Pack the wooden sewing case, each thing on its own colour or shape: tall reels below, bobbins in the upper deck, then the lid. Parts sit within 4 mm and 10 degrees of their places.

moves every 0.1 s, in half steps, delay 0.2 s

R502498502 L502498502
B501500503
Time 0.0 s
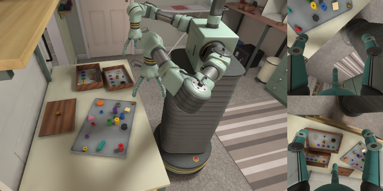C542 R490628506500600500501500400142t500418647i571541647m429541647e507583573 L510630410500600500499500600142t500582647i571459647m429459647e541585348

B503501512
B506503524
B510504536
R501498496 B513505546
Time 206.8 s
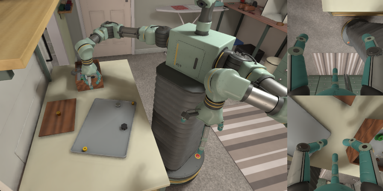C542 R426662456499600500485500599048t500468646i527516646m472516646e448602525 L558630347500600500431500572142t500582647i571459647m429459647e622585322

R600508388498470498500
R600508388498470500500
R600508388498470500500
R602508389500470500500
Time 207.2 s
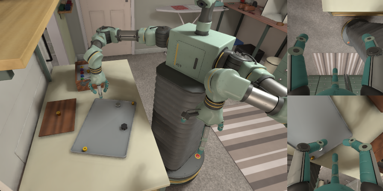C542 R442664438500600500469500595048t500468646i527516646m472516646e444604510 L558630346500600500431500572142t500582647i571459647m429459647e622585322

R600508388500472500500
R600508388500474500500
R600512388498476500500
R597518394498478500500
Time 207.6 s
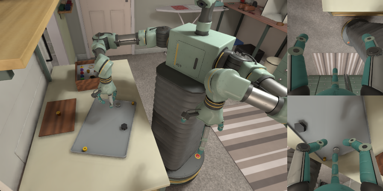C542 R458665419500600501454499589048t500468646i527516646m472516646e442607491 L558630346500600500431500572142t500582647i571459647m429459647e622585322

R588528403498482500500
R575538419500486500500
R554548443500490500500
R535550464
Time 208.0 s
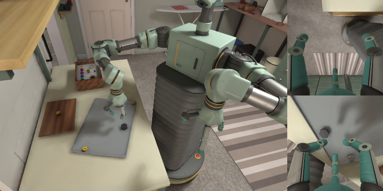C542 R472669402500600500444500583048t500468646i527516646m472516646e444609469 L558630346500600500431500572142t500582647i571459647m429459647e622585322

R518542484
R507528495
hold
hold
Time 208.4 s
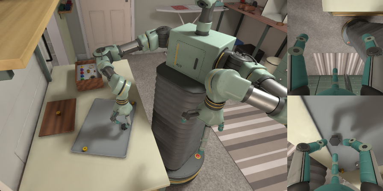C542 R478676396500600501441499581048t500468646i527516646m472516646e448614460 L558630346500600500431500572142t500582647i571459647m429459647e622585322

hold
hold
R500498502
hold
hold
R497500504
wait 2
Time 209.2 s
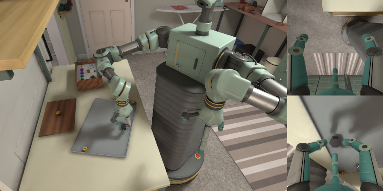C542 R478678396500600500441500581048t500468646i527516646m472516646e449616459 L558630346500600500431500572142t500582647i571459647m429459647e622585322

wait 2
R501500504
R501504504
R501510504
R502512502
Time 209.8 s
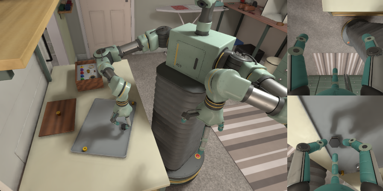C542 R478678396500600500441500581048t500468646i527516646m472516646e448616460 L558630346500600500431500572142t500582647i571459647m429459647e622585322

R500514502
R500514502500498500500
R499514504
R501512504
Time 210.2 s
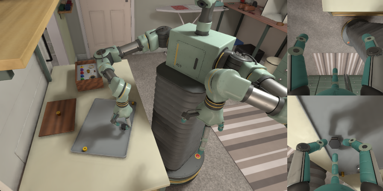C542 R478680396500600500441500581048t500468646i527516646m472516646e449617460 L558630346500600500431500572142t500582647i571459647m429459647e622585322

R502512502
R502510502
R502508502e504516501
hold
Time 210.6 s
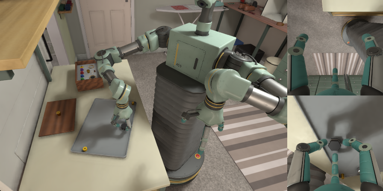C542 R478683396500600500441499581048t500468646i527516646m472516646e449618460 L558630346500600500431500572142t500582647i571459647m429459647e622585322

hold
R500498502
hold
hold
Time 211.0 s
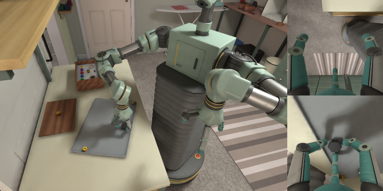C542 R478684396500600500441500581048t500468646i527516646m472516646e449620460 L558630346500600500431500572142t500582647i571459647m429459647e622585322

Rt500504500i496498500m504498500
hold
Rt500504500m504498500
Rt500504500i496498500m504498500
Rt500504500i496498500m504498500
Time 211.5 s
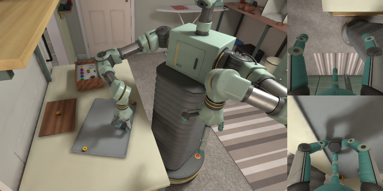C542 R478684396500600500441499581041t500472646i524514646m475514646e449620460 L558630346500600500431500572142t500582647i571459647m429459647e622585322

Rt500504500i496498500m504497500
Rt500504500i496498500m504497500
Rt500502500i496498500m504497500
Rt500503499i496498498m504498498
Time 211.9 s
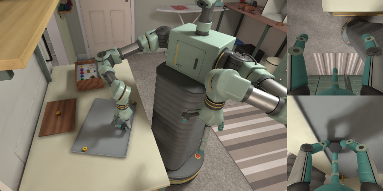C542 R478684396500600500441500581032t500476646i521512646m479512647e449620460 L558630346500600500431500572142t500582647i571459647m429459647e622585322

Rt500507497i491495496m509495495
Rt500511495i487492493m514492493
hold
R499492504
R499480504
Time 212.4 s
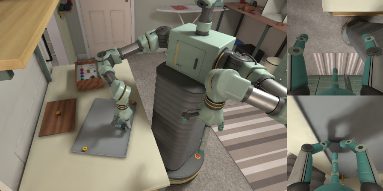C542 R478684396500600500441499581029t500478646i519511646m481511646e449620460 L558630346500600500431500572142t500582647i571459647m429459647e622585322

R497466508
R491452519
R479444538498502500500
R461442563498504500500
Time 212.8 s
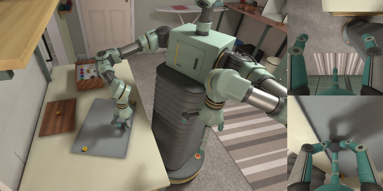C542 R478682396500600500441500581029t500478646i519511646m481511646e449619460 L558630346500600500431500572142t500582647i571459647m429459647e622585322

R446446590500508500500
R433456608500510500500
R425464619500510498500
R423470625500510498500
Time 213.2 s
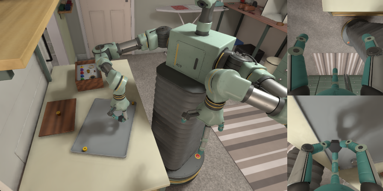C542 R473673404500600500442500582029t500478646i519511646m481511646e445613469 L558630346500600500431500572142t500582647i571459647m429459647e622585322

R422474627500512500500
R422476627502514500500
R423476625502514500500
R423476625500514500500
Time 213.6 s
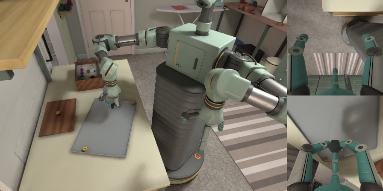C542 R460668423500600499447501585029t500478646i519511646m481511646e442608491 L558630346500600500431500572142t500582647i571459647m429459647e622585322

R423476625500514500500
R423476625500514500500
R423476625500514500500
R423476625502514500500
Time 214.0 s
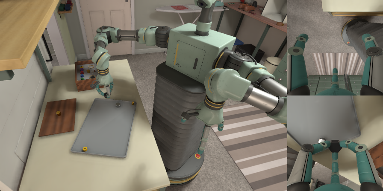C542 R448665443500600499454501589029t500478646i519511646m481511646e444604514 L558630346500600500431500572142t500582647i571459647m429459647e622585322

R425476625502514500500
R425476625502514500500
R425478625500512500500
R422480627500512502500
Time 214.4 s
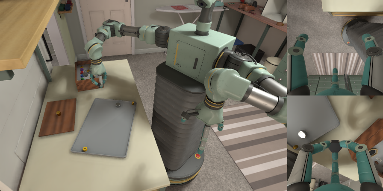C542 R435662463501600500461500592028t500478646i519511646m481511646e451600532 L558630347500600500431500572142t500582647i571459647m429459647e622585322

R427490621500510502500
R435502608500508502500
R448518588502506500500
R463532562
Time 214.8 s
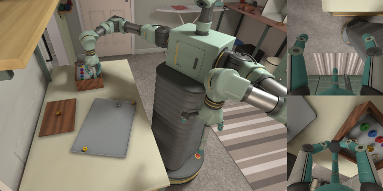C542 R423659482500600499467501595028t500478646i519511646m481511646e458598544 L558630347500600500431500572142t500582647i571459647m429459647e622585322

R479540538
R489536519
R497526508500500502500
hold
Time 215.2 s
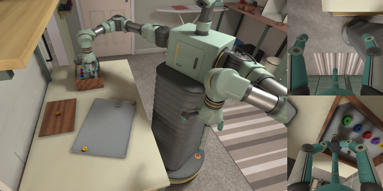C542 R415663494501600500470500595028t500478646i519511646m481511646e461598547 L558630347500600500431500572142t500582647i571459647m429459647e622585322

hold
hold
hold
hold
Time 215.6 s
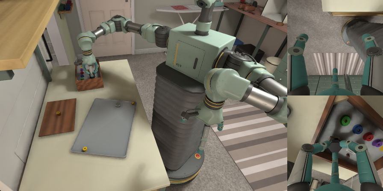C542 R415667495500600500470500595028t500478646i519511646m481511646e461599548 L558630347500600500431500572142t500582647i571459647m429459647e622585322

hold
R504496501
R504496499
hold
R504496499
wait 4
R502502500
R502506498
R502510498
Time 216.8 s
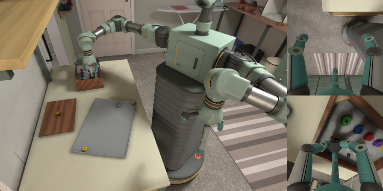C542 R415667495500600500470500595028t500478646i519511646m481511646e461599548 L558630347500600500431500572142t500582647i571459647m429459647e622585322

R504510499
R504510501
R504508501
hold
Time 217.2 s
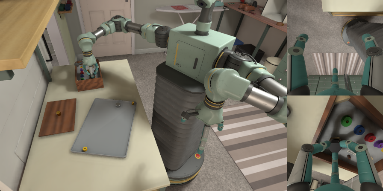C542 R415669495500600500470500595028t500478646i519511646m481511646e461599547 L558630347500600500431500572142t500582647i571459647m429459647e622585322

R502500500
hold
hold
Rt500506498i492495497m508496497
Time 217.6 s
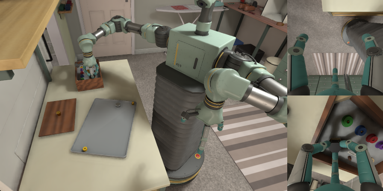C542 R415670495500600500470500595028t500478646i519511646m481511646e461599547 L558630347500600500431500572142t500582647i571459647m429459647e622585322

Rt500501500i499499500m501499500
Rt500499500i501501500m499500500
Rt500498500i502501500m498501500
Rt500497499i503501499m497502499
hold
Rt500498500i502501500m498501500
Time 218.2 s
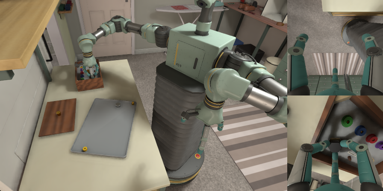C542 R415670495500600500470500595033t500475646i521512646m479512647e461599547 L558630347500600500431500572142t500582647i571459647m429459647e622585322

hold
Rt500495501i504503501m496502501
R502494500
R502490500
R502484500i502501500m498501500
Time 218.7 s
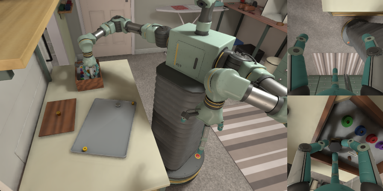C542 R415670495500600500470500595042t500471646i525514646m475514647e461599547 L558630347500600500431500572142t500582647i571459647m429459647e622585322

R504476501
R504468499
R509460493
R521454483
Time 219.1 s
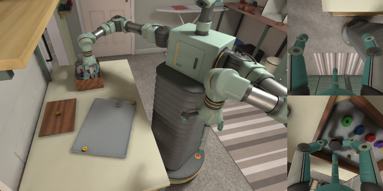C542 R415668495500600500470500595047t500469647i527516647m473516647e461599547 L558630347500600500431500572142t500582647i571459647m429459647e622585322

R537454463500502500500
R559458437500506500500
R578466414500508500500
R592476399500510500500
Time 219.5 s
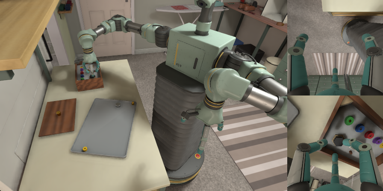C542 R418661491500600500470500595047t500469647i527516647m473516647e461598548 L558630347500600500431500572142t500582647i571459647m429459647e622585322

R597484392500512500500
R601490391500512498500
R601492391500514498500e454508425
R601494391500514500500e451506413
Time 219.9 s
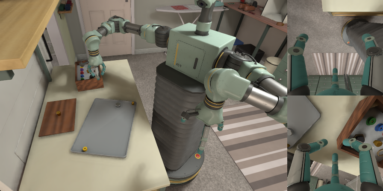C542 R432658475500600500476500597047t500469647i527516647m473516647e458598543 L558630347500600500431500572142t500582647i571459647m429459647e622585322

R601496391500514500500e451510401
R601500393500514500500
R594508398498512500500
R585524410498510500500
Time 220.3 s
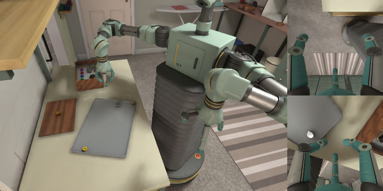C542 R448658458500600500483500599047t500469647i527516647m473516647e450600530 L558630347500600500431500572142t500582647i571459647m429459647e622585322

R571540425498508498500
R556558441500506498500
R542572457500506500500
R528580473
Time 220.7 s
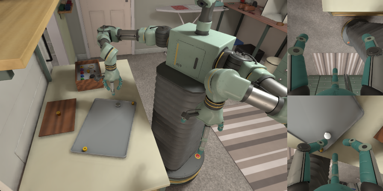C542 R460662443500600500488500599047t500469647i527516647m473516647e444604513 L558630346500600500431500572142t500582647i571459647m429459647e622585322

R516576486498502500500
R509556495
R504536501
hold
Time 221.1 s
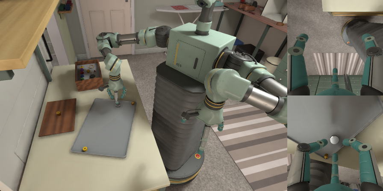C542 R465674438500600500491500600047t500469647i527516647m473516647e444612506 L558630346500600500431500572142t500582647i571459647m429459647e622585322

hold
hold
hold
hold
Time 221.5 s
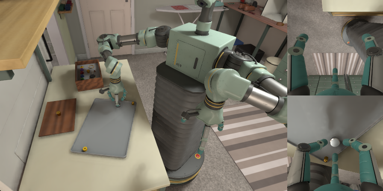C542 R465678438500600500490500600047t500469647i527516647m473516647e444615506 L558630346500600500431500572142t500582647i571459647m429459647e622585322

hold
hold
R500498502
hold
hold
R502498502
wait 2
R502500502
R502504502
R502508502
R502512500
R502512500
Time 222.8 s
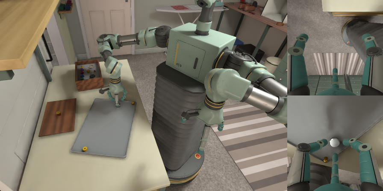C542 R465678439500600500490500600047t500469647i527516647m473516647e444615506 L558630346500600500431500572142t500582647i571459647m429459647e622585322

R502514500
R502514502
R502514502
R502512502
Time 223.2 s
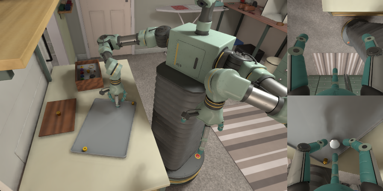C542 R465680438500600500490500600047t500469647i527516647m473516647e445616506 L558630346500600500431500572142t500582647i571459647m429459647e622585322

R500512500
R500510500
hold
hold
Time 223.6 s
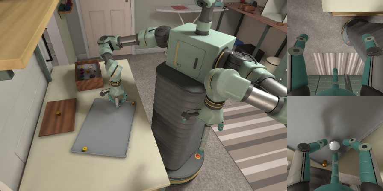C542 R465683439500600500490500600047t500469647i527516647m473516647e445617506 L558630346500600500431500572142t500582647i571459647m429459647e622585322

hold
hold
Rt500505500i496497500m505497500
hold
Rt500505500i496498500m505497500
